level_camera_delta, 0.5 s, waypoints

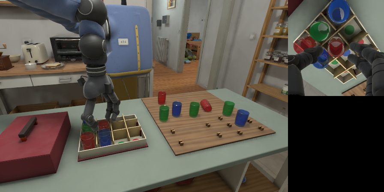R -148 318 472, 1 100 0, 47 -1 88, 59, tips 0 -42 177, 15 40 178, -15 40 178. Base. Camera 404, 0 42 91, 100 -1 0

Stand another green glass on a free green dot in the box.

R599468530500500499509t500496500i500505500m500505500 B500500500
